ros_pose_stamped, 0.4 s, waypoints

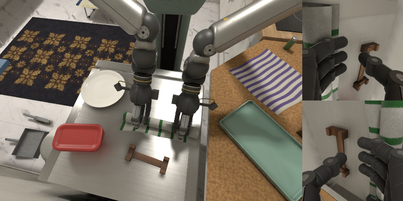R 647 -81 926, 61 -6 -79, -78 10 -61, 16, tips 0 -18 145, 23 16 147, 0 16 147, -23 16 147. L 662 74 907, 69 -7 -72, 72 -8 69, 16, tips 0 18 145, 23 -16 147, 0 -16 146, -23 -15 146. Camera 849 3 1465, -48 -8 -88, -12 99 -2
right_pose: {position: {x: 0.6474, y: -0.0811, z: 0.9259}, orientation: {x: -0.627, y: 0.708, z: -0.238, w: 0.220}}
right_gripper: {position: 0.0162}
right_thumb: {thumb_x: 0.0000, thumb_y: -0.0178, thumb_z: 0.1448}
right_index: {index_x: 0.0230, index_y: 0.0160, index_z: 0.1469}
right_middle: {middle_x: 0.0000, middle_y: 0.0161, middle_z: 0.1468}
right_ring: {ring_x: -0.0230, ring_y: 0.0156, ring_z: 0.1466}
left_pose: {position: {x: 0.6622, y: 0.0740, z: 0.9073}, orientation: {x: 0.691, y: 0.619, z: 0.250, w: 0.276}}
left_gripper: {position: 0.0157}
left_thumb: {thumb_x: 0.0000, thumb_y: 0.0179, thumb_z: 0.1450}
left_index: {index_x: 0.0230, index_y: -0.0160, index_z: 0.1470}
left_middle: {middle_x: 0.0000, middle_y: -0.0155, middle_z: 0.1463}
left_ring: {ring_x: -0.0230, ring_y: -0.0154, ring_z: 0.1464}

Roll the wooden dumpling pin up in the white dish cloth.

right_pose: {position: {x: 0.6522, y: -0.0815, z: 0.9197}, orientation: {x: -0.640, y: 0.724, z: -0.188, w: 0.176}}
right_thumb: {thumb_x: 0.0000, thumb_y: -0.0175, thumb_z: 0.1449}
right_index: {index_x: 0.0230, index_y: 0.0159, index_z: 0.1470}
right_middle: {middle_x: 0.0000, middle_y: 0.0160, middle_z: 0.1468}
right_ring: {ring_x: -0.0230, ring_y: 0.0154, ring_z: 0.1467}
left_pose: {position: {x: 0.6729, y: 0.0730, z: 0.9091}, orientation: {x: 0.659, y: 0.593, z: 0.308, w: 0.345}}
left_gripper: {position: 0.0173}
left_thumb: {thumb_x: 0.0000, thumb_y: 0.0172, thumb_z: 0.1452}
left_index: {index_x: 0.0230, index_y: -0.0172, index_z: 0.1473}
left_middle: {middle_x: 0.0000, middle_y: -0.0170, middle_z: 0.1467}
left_ring: {ring_x: -0.0230, ring_y: -0.0174, ring_z: 0.1474}
